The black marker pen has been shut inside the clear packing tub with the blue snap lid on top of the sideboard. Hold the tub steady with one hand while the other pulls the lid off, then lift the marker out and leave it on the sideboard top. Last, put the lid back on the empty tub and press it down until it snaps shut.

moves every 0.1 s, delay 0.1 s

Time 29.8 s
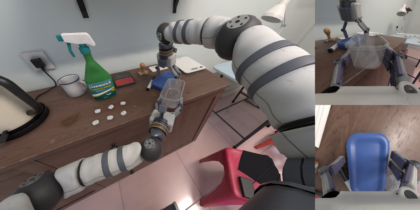C546 R514582384512598516580500440112e545517320 L514580335533504594594500467078e432578255

hold
R500499500500500500476
hold
hold
hold
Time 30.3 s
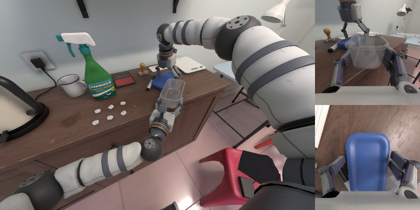C546 R514582384512598517580500440112e545517320 L514580335533504594594500467078e432578255

hold
hold
hold
hold
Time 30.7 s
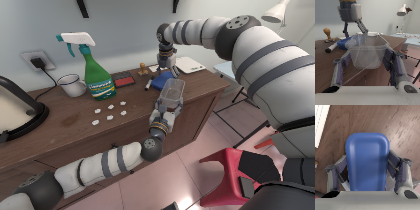C546 R514582384512598517580500440097e545517320 L514580335533504594594500467078e432578255

hold
hold
hold
hold
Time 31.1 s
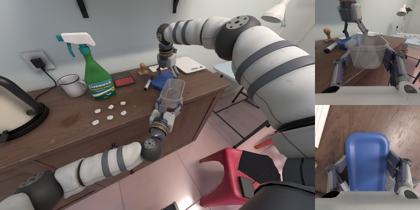C546 R514582384512598516580500440097e545517320 L514580335533504594594500467078e432578255

R499496501
R497490502
R495485503
R494482504
